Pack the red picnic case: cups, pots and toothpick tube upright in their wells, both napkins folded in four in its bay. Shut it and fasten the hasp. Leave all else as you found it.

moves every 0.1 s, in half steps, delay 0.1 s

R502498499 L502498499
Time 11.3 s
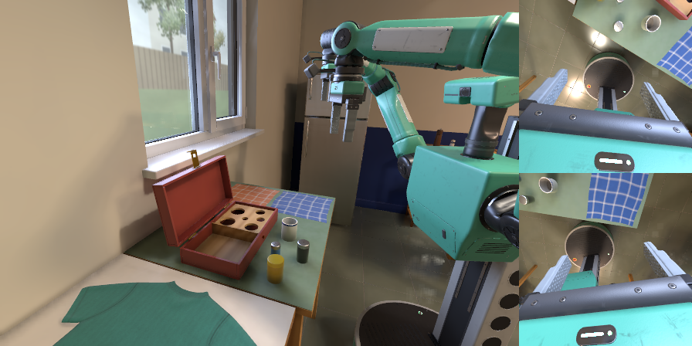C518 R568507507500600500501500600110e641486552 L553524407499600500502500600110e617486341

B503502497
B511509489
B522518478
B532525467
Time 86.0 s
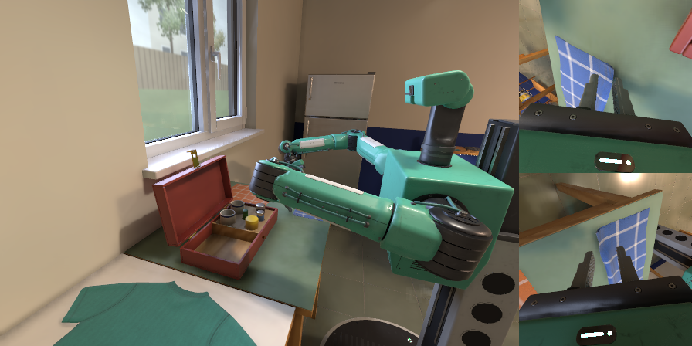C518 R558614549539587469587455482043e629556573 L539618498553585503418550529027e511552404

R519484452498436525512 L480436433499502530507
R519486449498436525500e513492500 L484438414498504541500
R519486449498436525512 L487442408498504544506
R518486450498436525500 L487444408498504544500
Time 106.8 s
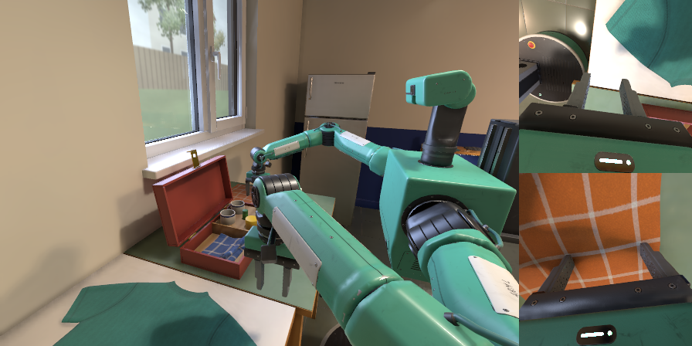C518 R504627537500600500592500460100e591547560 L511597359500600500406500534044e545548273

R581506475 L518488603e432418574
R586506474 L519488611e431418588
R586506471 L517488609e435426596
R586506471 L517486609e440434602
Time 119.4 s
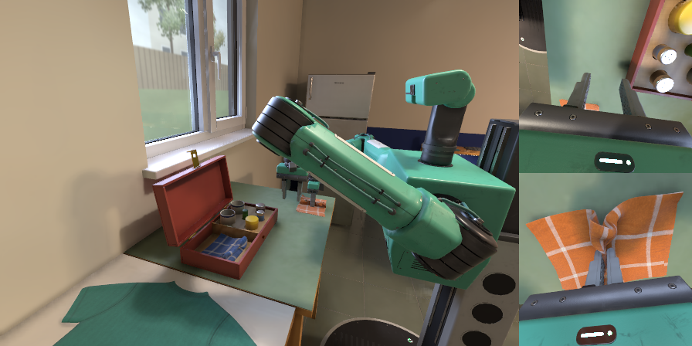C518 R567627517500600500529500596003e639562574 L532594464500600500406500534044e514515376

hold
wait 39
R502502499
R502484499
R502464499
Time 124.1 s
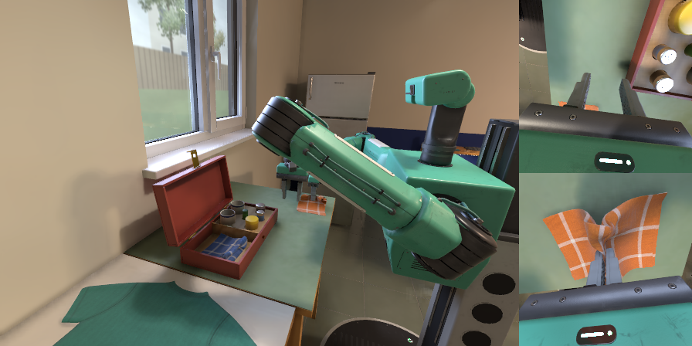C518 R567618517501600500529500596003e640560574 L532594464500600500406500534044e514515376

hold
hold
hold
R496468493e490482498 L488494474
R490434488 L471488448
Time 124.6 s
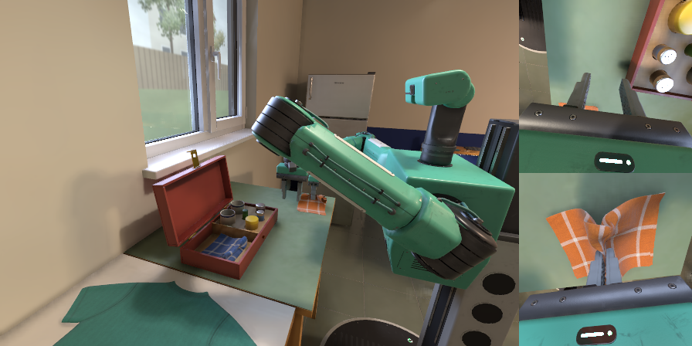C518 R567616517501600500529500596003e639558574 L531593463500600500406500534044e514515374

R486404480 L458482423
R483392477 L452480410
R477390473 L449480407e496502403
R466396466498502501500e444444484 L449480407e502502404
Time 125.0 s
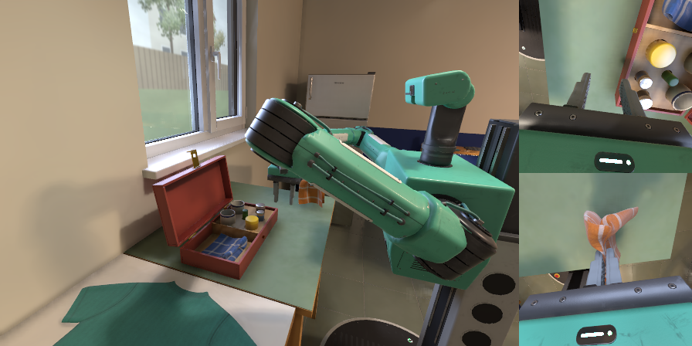C518 R562594513500600500530500596003e632550572 L521590445500600501406500534044e512516354

R447416451497518503500e429440479 L448478405e504508404
R430438437497538505500e413442472 L448480405e507514407
R416466427497548508500e405450466 L446480407e511518411
R412484425497550508500e405458460 L445478408e514518415
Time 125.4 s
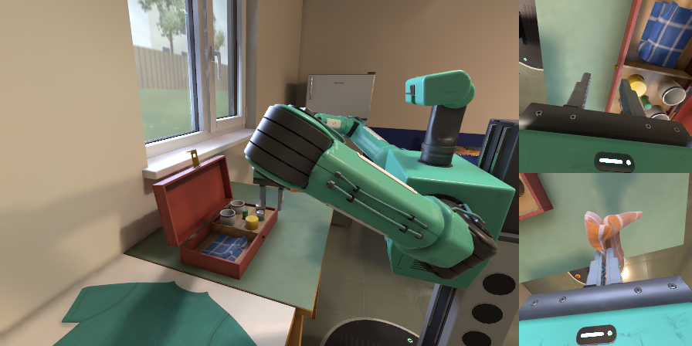C518 R548580501497600498551503586003e614537567 L509585424500600501406500534044e513518332

R409494425497552508500e406462455 L441476413e516520423
R409498425495552510500e408466448 L435474418e515520434
R409498425496550511500e412470444 L429472427e514518449
R411498427496550511500e413472438 L423468435498500501503e510514462
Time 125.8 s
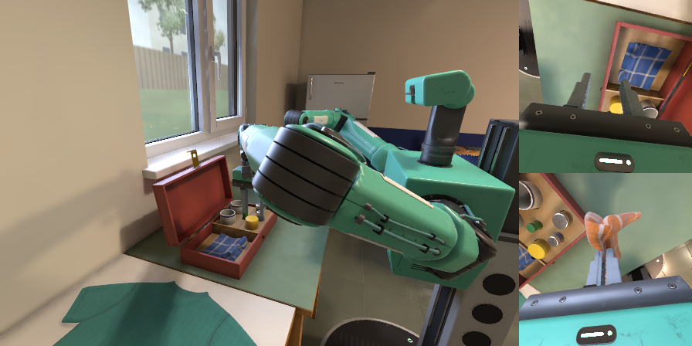C518 R528579485490599498579509560003e594529555 L495580407500600501406500534044e517522316

R411498427495550510500e416474433 L415464447e504510480
R409498428495550510500e419476427 L411464458498500501503e497506497
R410498429496550511500 L407462469e492502512
R412498428496550511500 L405460476500500503500e488498526
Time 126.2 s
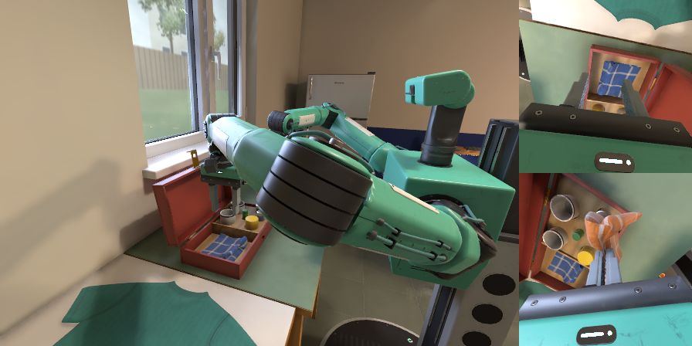C518 R508579469483599501595516526003e577523539 L475572397500600501406500534050e517524314

R412498428496550511500 L405460481
R410498429495550510500 L403458486500500503505
R410498432495550510500 L402458490
R410500432496550511500 L402460490
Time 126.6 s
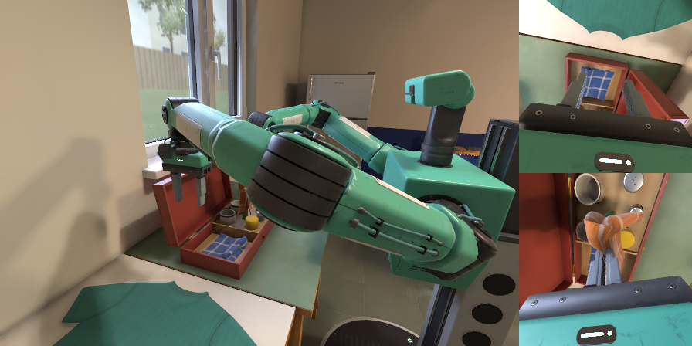C518 R488578453478597505597522489003e562521519 L453563393500600501406499534055e514523323

R408508436501540520500 L404460490
R404516440505526530500e458506402 L410460490500500503503
R399522447511512541500 L427466494
R401524453515504545500 L448474497
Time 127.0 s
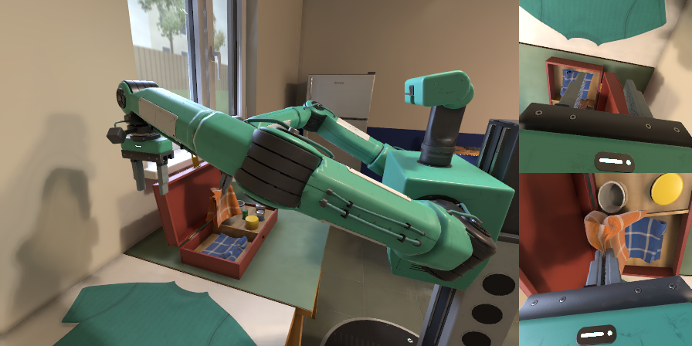C518 R466581439461591514586541470003e552521497 L433555390500600501406499534058e509524339

R419522461514500541500 L473486499
R441516474510500531500
R470508489506498519500
hold
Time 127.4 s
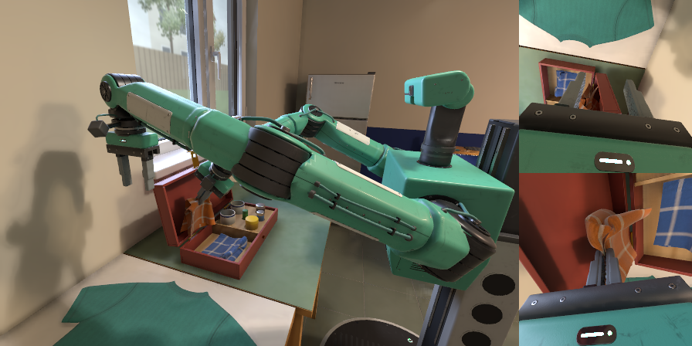C518 R452585433443579521575561474003e549524486 L429554389499600501406499534058e508524344

hold
hold
hold
hold
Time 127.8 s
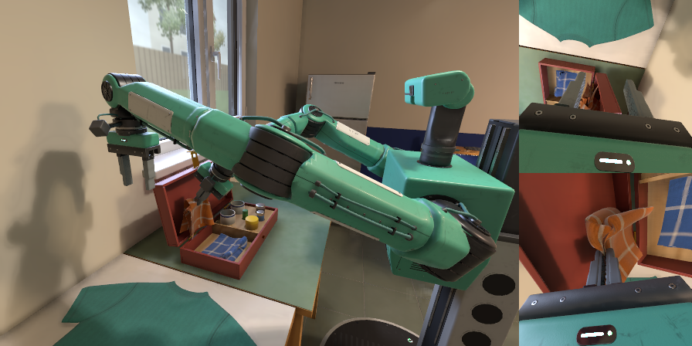C518 R452585433442579520574562474003e549524487 L429554389499600501406498534058e508524344

R503498503 L505498503
R504498505 L507498505
hold
hold
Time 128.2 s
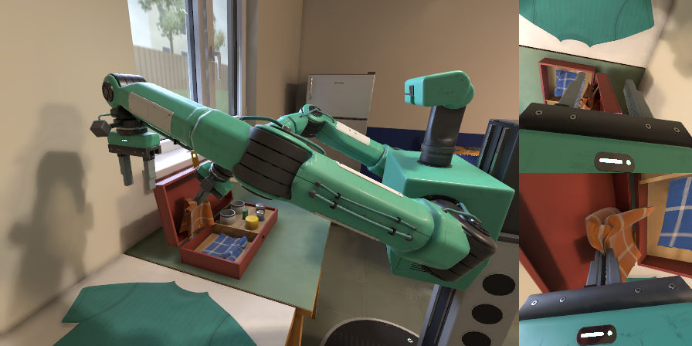C518 R453585433442579520574562474003e549524487 L430554390499600501406498534058e508524343

hold
hold
hold
hold
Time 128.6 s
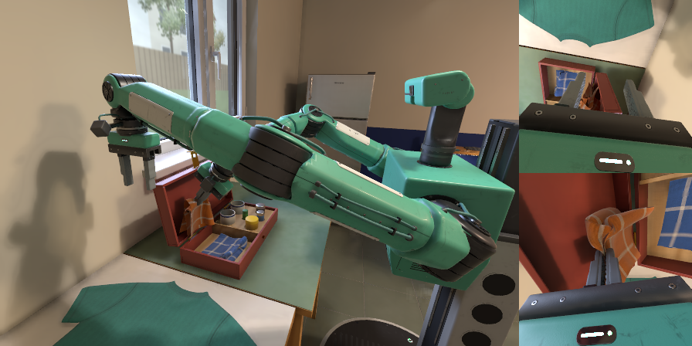C518 R452585433442579520574562474003e549524487 L430554390499600501406498534058e508524343

hold
R501524502500502500500
R503552503
R507572502
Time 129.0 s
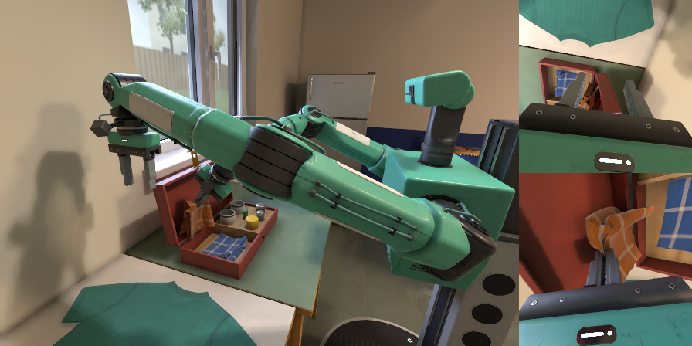C518 R452591433442579521574561473003e548527487 L430554390499600501406498534058e508524343

R513574500
R532566491499500498500
R548554485500502497500
R558546482499502496500
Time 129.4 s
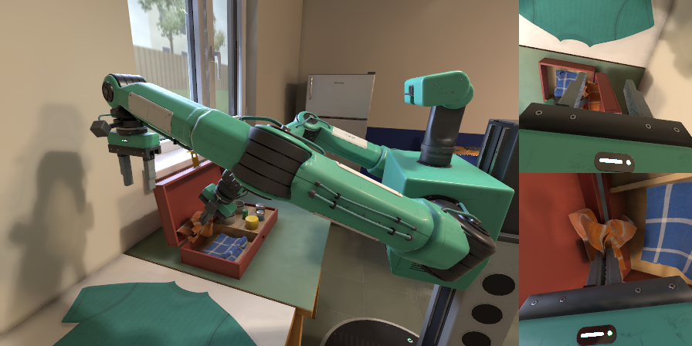C518 R458606432443580521575561473003e546531487 L430554390499600501406498534058e508524343

R561540479
R560534480497500497500
R557528480
R557524480e501494492
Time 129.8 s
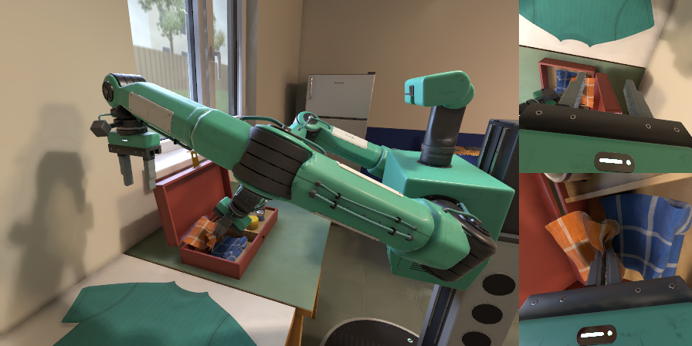C518 R471614427445581520576559472003e546531487 L430554390499600501406498534058e508524343

R557522480500500497500
R552518481
R544514486499500498506
R526506493
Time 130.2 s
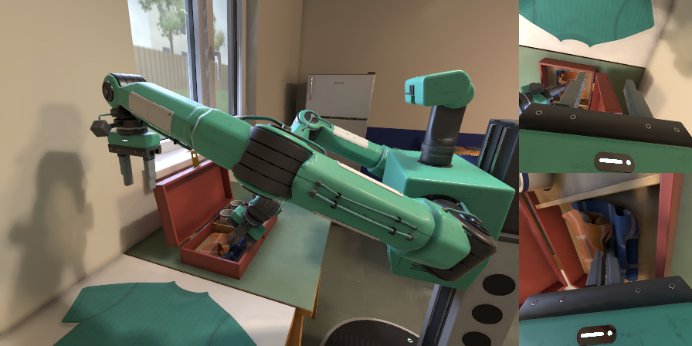C518 R482619423446582520577557472009e546529486 L430554390499600501406498534058e508524343

R511496498500500500511
R503492500
R503492500
R501494502
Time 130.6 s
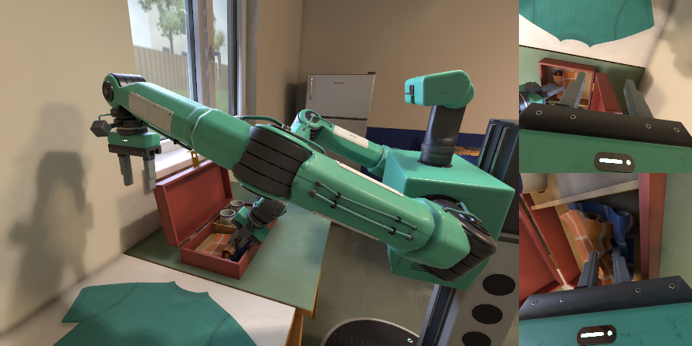C518 R483618423446582520577557472020e547528485 L430554390499600501406498534058e508524343

hold
hold
hold
R517472496
R531446490502496499506
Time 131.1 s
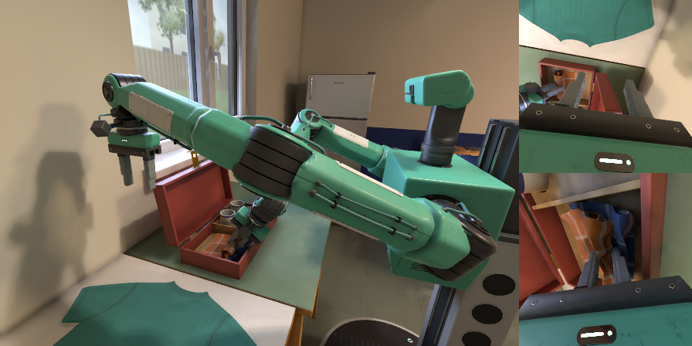C518 R483618423446582520577557472020e547527486 L430554390499600501406498534058e508524343

R526442491503480492500
R515458493507460481513
R505480496511436470500
R497496497513420463512
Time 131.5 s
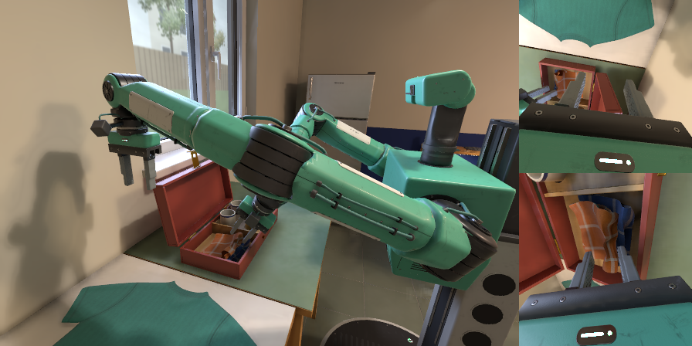C518 R487607420451586512586550492039e550524492 L430554390499600501406498534058e508524343

R493504501513414463500
R493506504514412461512
R495506504514412461500
R495508504514414461507
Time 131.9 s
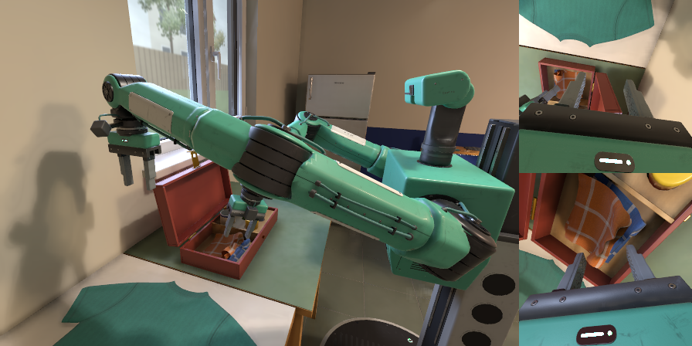C518 R485608420476597498582522552063e546536498 L430554390499600501406498534058e508524343

R498510504511426467500
R501512504509442474500
R500528506507464486500
R498548504
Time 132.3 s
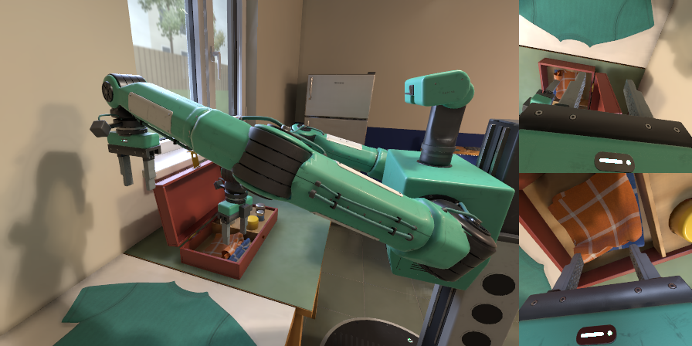C518 R484611421499600500549500587070e542545493 L430554390499600501406498534058e508524343

R500558503500498500500e492532494
R501552502e492526491
R500532500
R503512500
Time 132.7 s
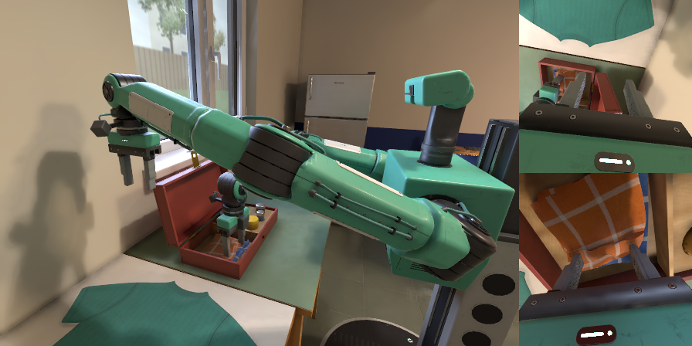C518 R484622422501600500547500588070e541549492 L430554390499600501406498534058e508524343

hold
hold
R503480500
R507454499
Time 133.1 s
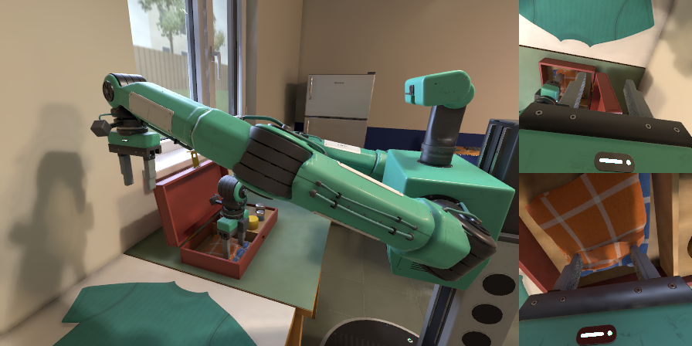C518 R484622421500600500547500588070e541549492 L430554390499600501406498534058e508524343

R511428501
R515412503
R526412509
R537424516
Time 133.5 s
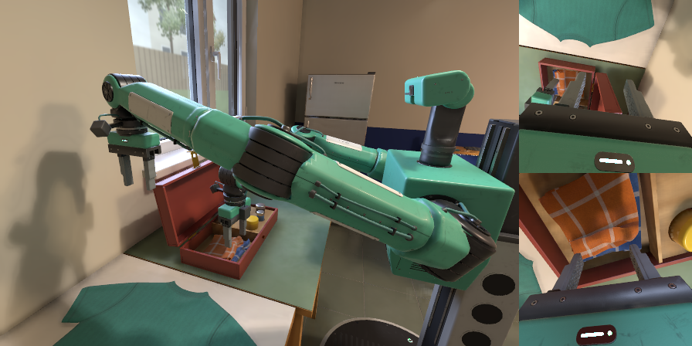C518 R486607421500600500547500588070e544540494 L430554390499600501406498534058e508524343

R537442518
R529460515
R518478508
hold
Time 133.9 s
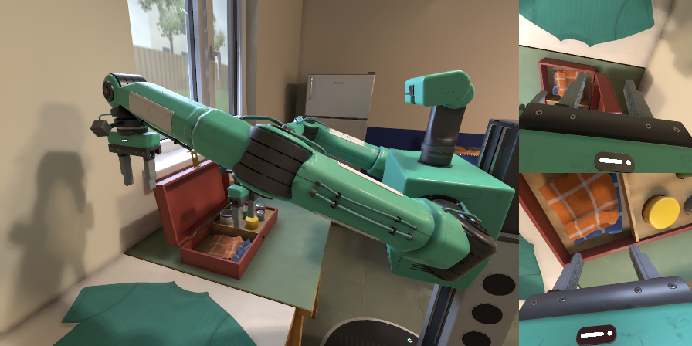C518 R493596425500600500547500588070e547534500 L430554390499600501406498534058e508524343

hold
hold
R479514500
R455530499
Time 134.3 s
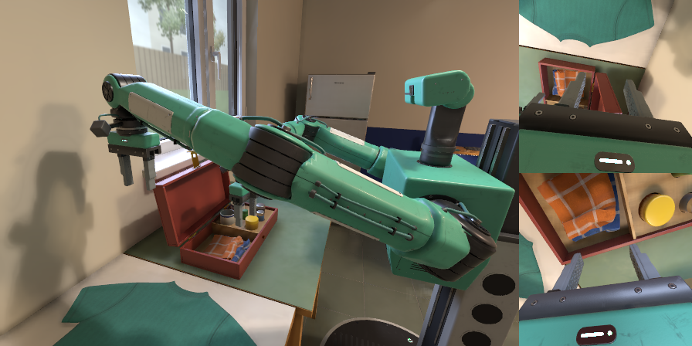C518 R491597425500600500547500588070e546535499 L430554390499600501406498534058e508524343

R436546499
R429554500e478544453
R446560502
R467562502
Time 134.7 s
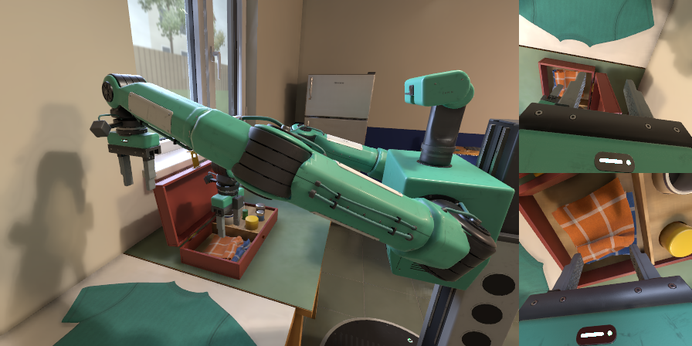C518 R477608424501600500547499588070e542544490 L430554390499600501406498534058e508524343

R484564503
R497560503
R516540497
R532520491
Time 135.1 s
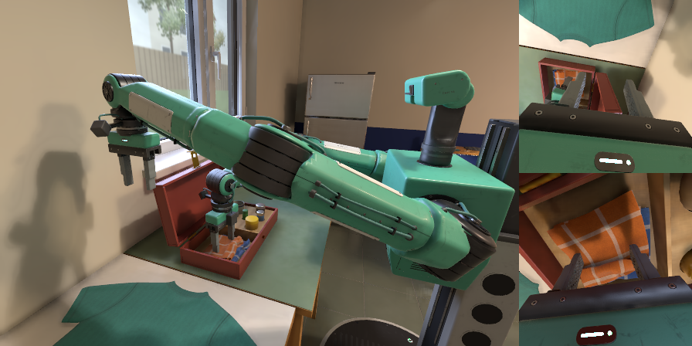C518 R476621424500600500547500588070e540551489 L430554390499600501406498534058e508524343

R542504488
R544500486
R536502487
R528502492
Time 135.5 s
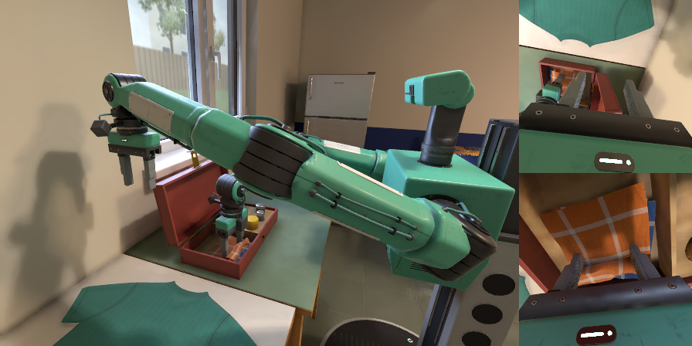C518 R484622421500600500547500588070e541549492 L430554390499600501406498534058e508524343

R517480496
R509452498
R510426502
R515414508
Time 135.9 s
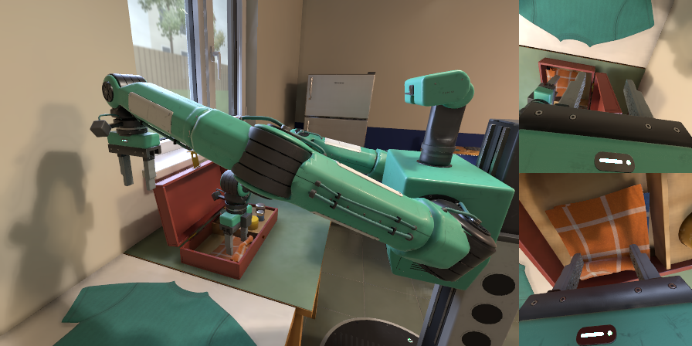C518 R487614421500600500547500588070e543545493 L430554390499600501406498534058e508524343

R530416519e519452526
R543426529e524452537
R540444529
R530462522
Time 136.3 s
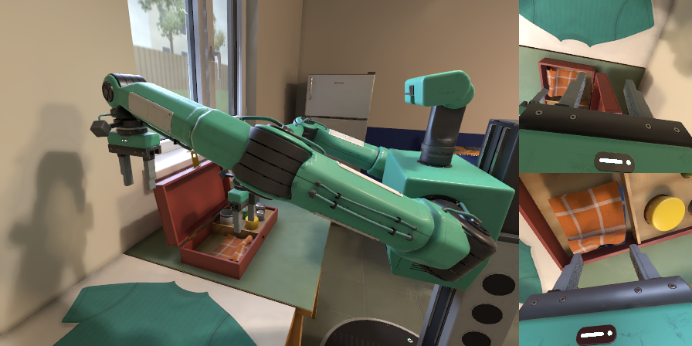C518 R494598426500600500547500588070e547534501 L430554390499600501406498534058e508524343

R518482511
hold
R504498502500498500500
hold
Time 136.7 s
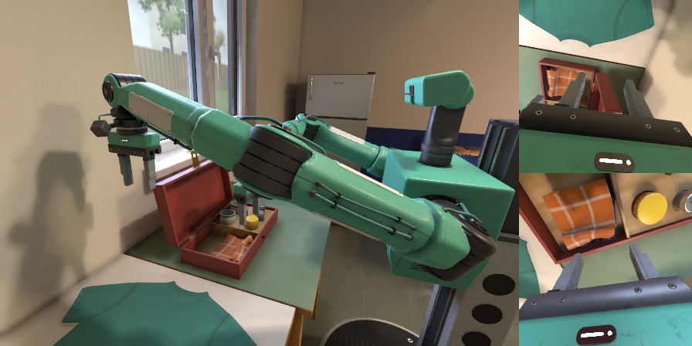C518 R496596427500600500546500589070e549533503 L430554390499600501406498534058e508524343

hold
R515498527 L510496531
R528496557 L515498561
R542496585 L520498591e495496565
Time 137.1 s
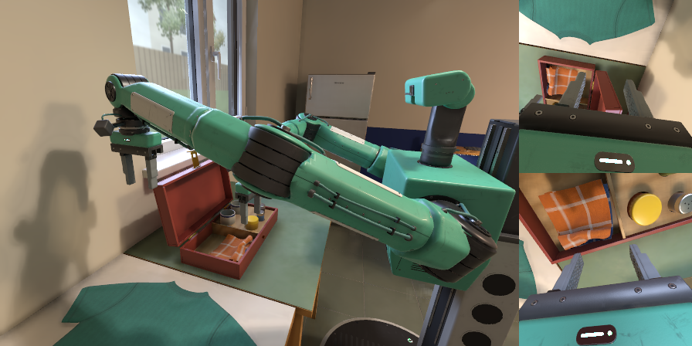C518 R499596433500600500546500589070e551532509 L431554396499600501406498534058e507524347

R549496597 L522498605
R552494603e553496592 L523498610
R550496602e558498590 L523502607
R546496603e563502586 L522500605
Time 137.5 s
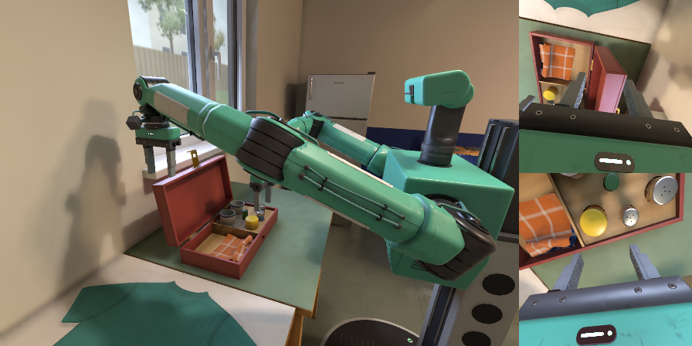C518 R509595454500600500546500589070e563531529 L435554419499600501406499534058e508523364

R543496605500498500491e566508583 L522500605
R539496609500490500500e568516579 L524508601
R536498609502482499491e568520573 L524516593
R532498607502478499500e571522568 L524524577
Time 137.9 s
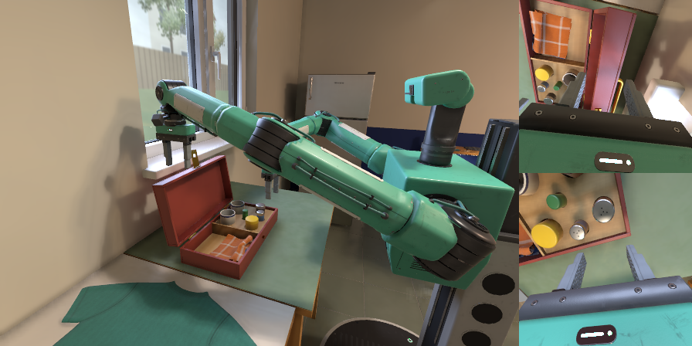C518 R518595478500600499540501592052e579534547 L439556441499600501406499534058e510527384

R527498608502476499492e571524561 L522530565
R524498608502476499500e571526555 L523534557
R523500604500478500496e567526548 L527538553501500502500
R520500585500484500500 L538530538501500504500
